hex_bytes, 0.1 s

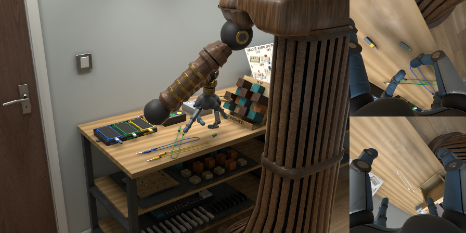R 672 655 2334, 0 100 0, -83 0 -55, 195, tips 0 -110 179, 109 0 179, 0 109 179, -109 0 179. L 151 880 1926, -5 100 -3, 67 1 -74, 25, tips 0 22 163, 146 0 157, 0 -22 163, -146 0 157. Base. Camera 938, 0 39 92, 100 1 0

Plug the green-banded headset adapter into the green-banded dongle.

80080080080080080000080080080080080080080080080080080080086886182B7FD7FA768DF1800800800800800800800800800800800800800800800
